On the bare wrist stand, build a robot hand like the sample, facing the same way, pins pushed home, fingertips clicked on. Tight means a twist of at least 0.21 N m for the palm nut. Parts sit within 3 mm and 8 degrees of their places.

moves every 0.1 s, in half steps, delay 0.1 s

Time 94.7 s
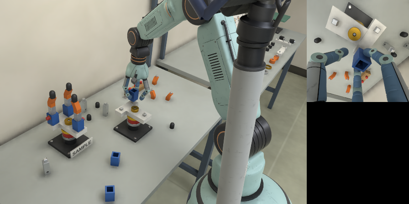C534 R496665500500600500419500558037t500468646i521510650m478511651e539551444

hold
R500502500500502500500
R499506503499504498500
R500510504500506496500
R499510503
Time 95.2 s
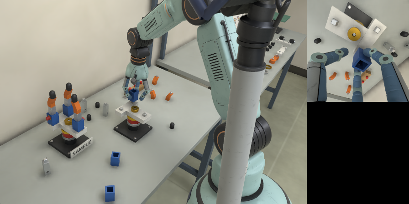C534 R496666500500600500420500559037t500468646i521510650m478511651e539551444

R500510500
R500510500
R500510500
R500510500
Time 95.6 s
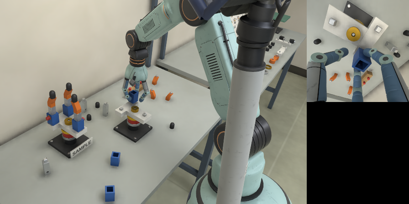C534 R496668500502600500421501561037t500468646i521510650m479511651e537553446

R500510500
R500510500
R500508500
hold
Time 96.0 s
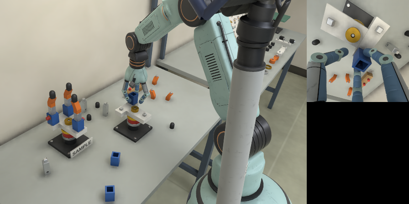C534 R496670500501600500421501561037t500468646i521510650m479511651e537553446

R500500500
hold
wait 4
R502500499i496499499m504499499
Ri499500500m501500500
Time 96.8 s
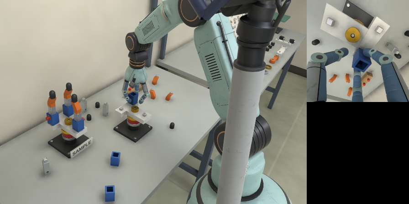C534 R496670500501600500421501561037t500468646i520510650m479510651e537553446

R500498500t500498500i502501500m498501500
R500494500t500496500i503502499m497502499
R500482500t500492500i508505498m492505498
R499466498t500492500i513509497m488508497
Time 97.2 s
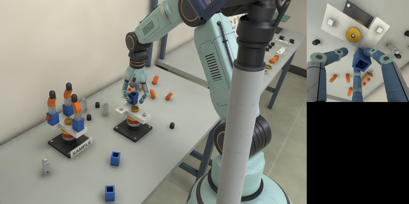C534 R496669500501600500421501561040t500466646i522511650m477511651e537553446

R496446488t500497500i509507497m492506497
R493440470500506500500t500503500i504504498m497503498
R487472432500524500500t500506500i499500499
R482512399498542501500m502500499
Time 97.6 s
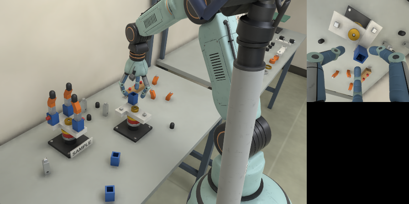C534 R495661499501600500421501561059t500460646i532518647m468517648e540549441

R476534384499554503500
R476542380501560502500
R477544381498562501500
R477544381499560503500i499500500
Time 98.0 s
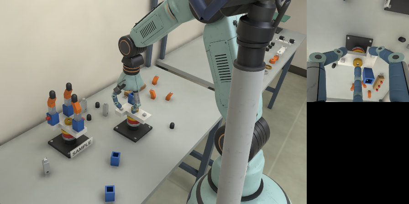C534 R491665473501600500450500587054t500466646i531517647m470517646e541545431

R478544383499558503500
R480542391498556501500
R482540404498548501500
R484538421499536503500
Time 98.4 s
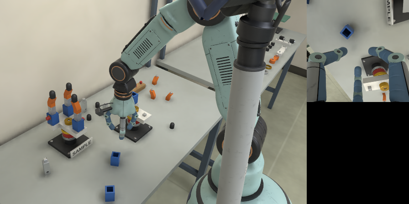C534 R486674448500600501492500600053t500466646i530517647m470517646e538545425

R488542446499520503500
R494546467498508501500
R497542486
R498532496
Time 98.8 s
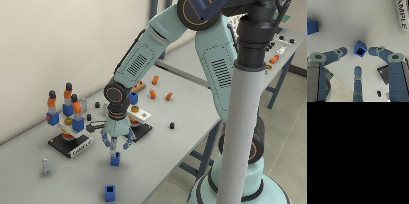C534 R484683435500600501510499600053t500466646i530517647m470517646e531548423

R500516500
R500504500
hold
R500500500
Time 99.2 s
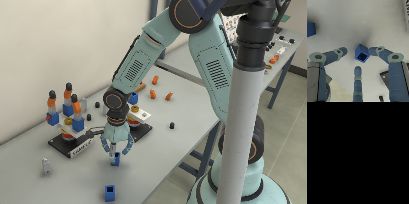C534 R484687435499600500510500600053t500466646i530517647m470517646e528550424

R500502500i499499500
R501512502t500505499i493496498m506496499
R503522501t500502500i498499500m502499500
R503530501t500506499i492495498m508495498
R501530502t500499501i502501501m499501501
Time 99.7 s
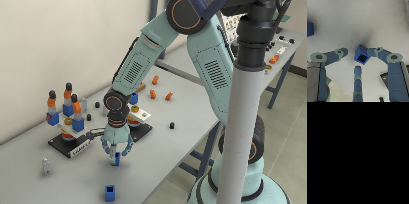C534 R484690435499600500509500600046t500468646i526515646m473516646e526551425

R500526500
R500518500
R500510500t500499500m498501500
hold
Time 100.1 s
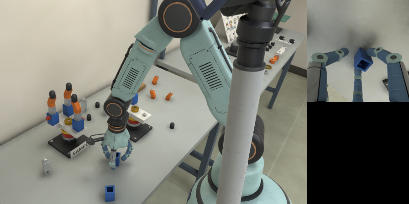C534 R484695435499600500509500600047t500468647i527516647m473516647e522554427

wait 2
Ri494497501m506497501
Ri495497501m504497501
Rm504497501
Ri495497501m504497501
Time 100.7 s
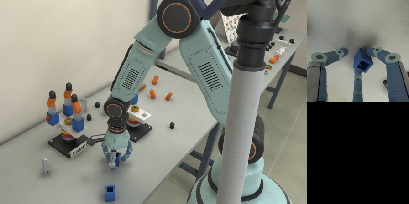C534 R484696435499600500509500600044t500468647i525514648m475515647e521554427

Ri495497501m505497501
Ri495497500
Ri494497500m505498501
Ri493497499m506498501
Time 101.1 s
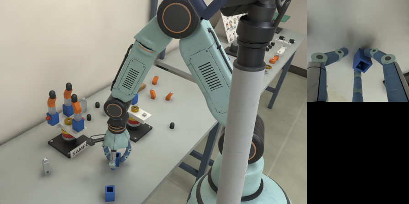C534 R484696435499600500509500600039t500468647i521512649m478512649e521554427

Ri492497499m507499500
Rm509499499
Ri493499498
hold
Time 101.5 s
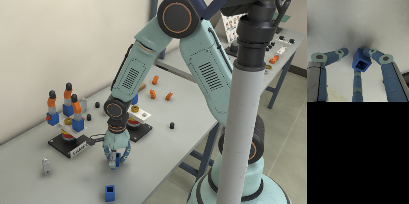C534 R484695435499600500509500600037t500468647i520510650m478511651e521554427

R500500500
R501484502
R505468509500498500500
R517456527500488500500
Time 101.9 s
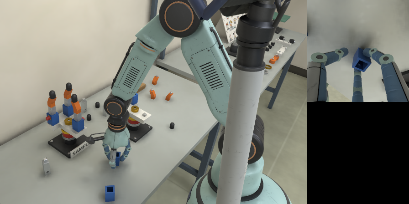C534 R484694435499600500509500600037t500468647i521510650m479511651e523553426

R529450548499476498500
R539444567502460499500
R544440581502444499500
R550436587500436500500
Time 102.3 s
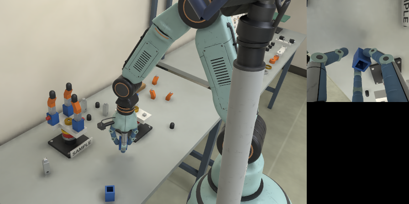C534 R491682447499600500486499599037t500468647i521510650m479512651e534547427

R550436587500434500500
R548440583502438499500
R544444576501442497500
R539450570501450497500
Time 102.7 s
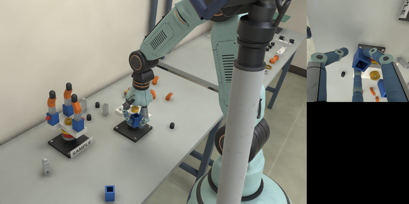C534 R501668466498600500442499582037t500468647i521510650m479512651e546542427

R534460561502462499500
R527484547502476499500
R519508533501488497500
R509522518
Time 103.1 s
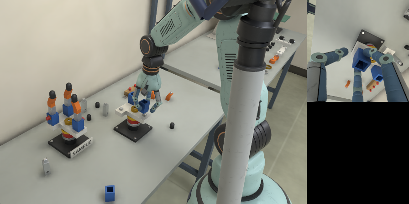C534 R508662477498600499424499565037t500468647i521510650m479512651e550541427

R504522507
R501514502
hold
hold
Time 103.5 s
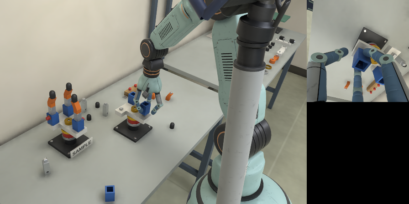C534 R509666479499600500423500564037t500468647i521510650m479512651e548542431

hold
R499500498501502497500
R499498498501502493500
R499500498501502493500
R500504500
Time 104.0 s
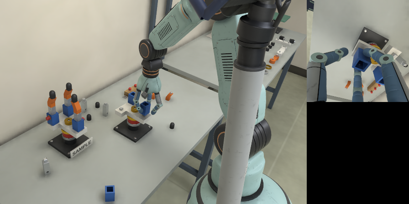C534 R509666479502600500424501565037t500468647i521510650m479512651e548542431

R500508500
R500510500
R500508500
R500508500
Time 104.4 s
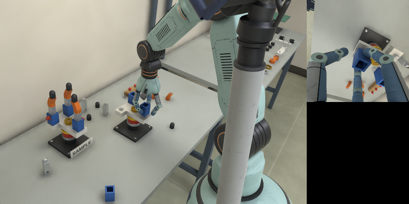C534 R509667479503600500424502565037t500468647i521510650m479512651e546543432

R500510500
R500510500
R499506498
hold
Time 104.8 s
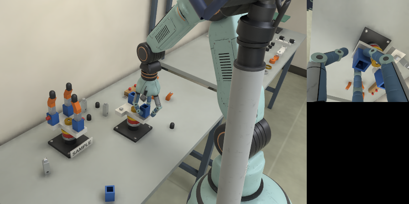C534 R509669479503600500424502565037t500468647i520510650m479512651e546544433

hold
Ri495499498m507499498
Ri498500500m502500500
R500498500t500499500i501501500m499500500
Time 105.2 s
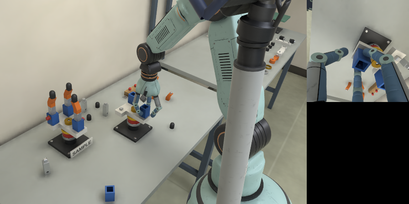C534 R509669479503600500424502565037t500468647i520510650m478512651e546544433

R500494500t500496500i503502500m498502500
R500482500t500494500i505503499m496503499
R499466498t500491500i514509497m486509495
R497446490t500496500i510507497m491506496
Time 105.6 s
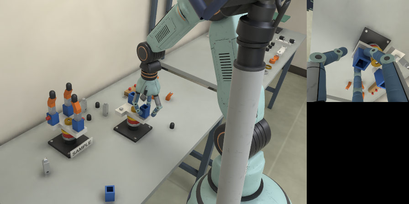C534 R509667479503600500424502565043t500465647i523511650m476513651e546543432

R492436475500496500500t500501500i506505498m495503497
R481464438500486500500t500506500i500501499m501500499
R472502402500474500500m502499499
R468530386498464501500
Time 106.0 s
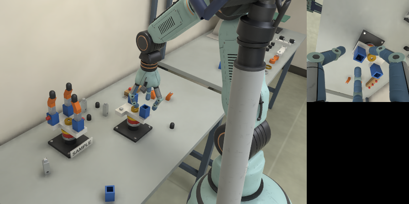C534 R507657475503600501423502563059t500461647i532518647m468518647e552539423

R467542384498458501500
R467546384499456503500m501500500
R468546382497456504500
R468544382496456502500
